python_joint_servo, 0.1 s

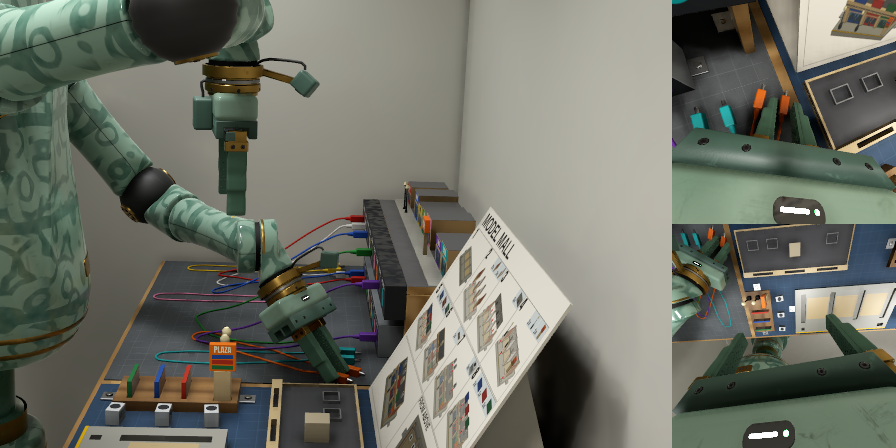R joints 114 49 -98 133 -108 104 -131, 324 -177 299, 0 0 -100, 0 -100 0, 110. L joints 39 16 -68 89 37 -61 44, 484 -32 16, 49 -42 -76, -65 -76 0, 20. Torso joints 415. Base. Camera 222 -1349 539, 19 96 -23, 98 -18 3
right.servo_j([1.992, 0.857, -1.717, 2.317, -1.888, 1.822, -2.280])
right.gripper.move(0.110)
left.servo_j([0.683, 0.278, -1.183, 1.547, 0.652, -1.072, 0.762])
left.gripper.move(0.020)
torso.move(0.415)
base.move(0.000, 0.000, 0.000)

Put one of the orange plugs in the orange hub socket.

right.servo_j([1.993, 0.857, -1.716, 2.316, -1.888, 1.822, -2.281])
left.servo_j([0.683, 0.277, -1.183, 1.545, 0.651, -1.072, 0.762])
left.gripper.move(0.000)
